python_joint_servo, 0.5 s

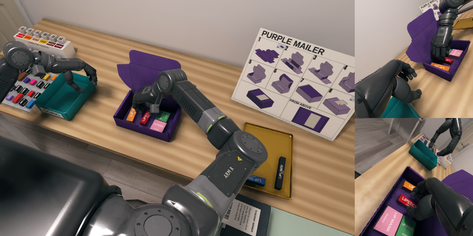R joints 59 23 -72 85 82 -61 -39, 447 18 57, 0 0 -100, 0 100 0, 28, tips 15 25 124, 21 68 125, 4 68 125, -13 69 122, -28 71 110. L joints 14 41 -4 116 66 -75 -2, 429 234 143, 0 -28 -96, -86 49 -14, 36, tips 15 -21 124, 21 -72 125, 4 -72 125, -12 -73 122, -28 -75 109. Torso joints 335. Base. Camera 9 -253 754, 54 18 -83, 33 -94 2
right.servo_j([1.024, 0.393, -1.254, 1.475, 1.434, -1.060, -0.676])
right.gripper.move(0.028)
right.move_thumb(0.015, 0.025, 0.124)
right.move_index(0.021, 0.068, 0.125)
right.move_middle(0.004, 0.068, 0.125)
right.move_ring(-0.013, 0.069, 0.122)
right.move_little(-0.028, 0.071, 0.110)
left.servo_j([0.240, 0.721, -0.064, 2.017, 1.149, -1.307, -0.032])
left.gripper.move(0.036)
left.move_thumb(0.015, -0.021, 0.124)
left.move_index(0.021, -0.072, 0.125)
left.move_middle(0.004, -0.072, 0.125)
left.move_ring(-0.012, -0.073, 0.122)
left.move_little(-0.028, -0.075, 0.109)
torso.move(0.335)
base.move(0.000, 0.000, 0.000)

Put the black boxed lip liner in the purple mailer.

right.servo_j([1.078, 0.582, -1.194, 1.651, 1.536, -1.149, -0.665])
right.gripper.move(0.024)
right.move_thumb(0.016, 0.029, 0.124)
right.move_index(0.021, 0.066, 0.125)
right.move_middle(0.004, 0.067, 0.125)
right.move_ring(-0.013, 0.068, 0.122)
right.move_little(-0.028, 0.070, 0.110)
left.servo_j([0.242, 0.721, -0.065, 2.018, 1.148, -1.308, -0.030])
left.move_index(0.021, -0.073, 0.125)
left.move_middle(0.004, -0.073, 0.125)
left.move_little(-0.027, -0.075, 0.109)
